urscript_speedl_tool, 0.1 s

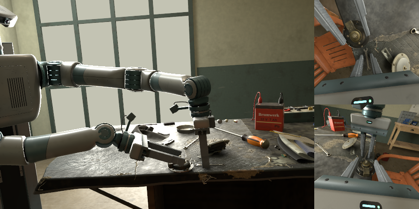R 52 329 807, 92 38 7, 7 0 -100, 60. L 142 357 818, 7 100 -1, 13 0 99, 26. Camera 370, -1 18 98, 100 7 0

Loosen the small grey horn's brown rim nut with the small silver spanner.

speedl(in_tool([0.000, 0.000, 0.000, 0.00, 0.00, 0.00]), a=5) # right
rq_move(135) # right
speedl(in_tool([0.000, 0.000, 0.000, 0.00, 0.00, 0.00]), a=5) # left
rq_move(204) # left
